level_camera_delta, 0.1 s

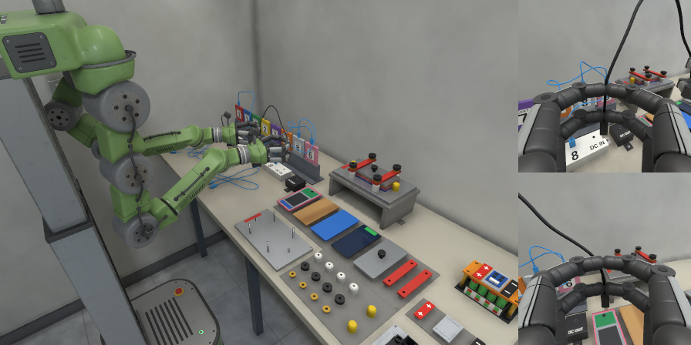R 74 505 951, 94 2 35, 35 1 -94, 0, tips 19 -7 131, 18 5 131, -18 7 131, -18 -8 131. L -23 523 1107, 99 3 12, 12 0 -99, 0, tips 18 7 132, 18 -6 132, -18 -7 131, -18 8 131. Base. Camera 1557, -3 54 84, 100 5 0

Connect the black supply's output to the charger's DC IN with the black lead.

R500500500t500504498i500493496m500494496r500506497 L499497504500498499500t500492494i500514490m500514491r500487492 B500500500
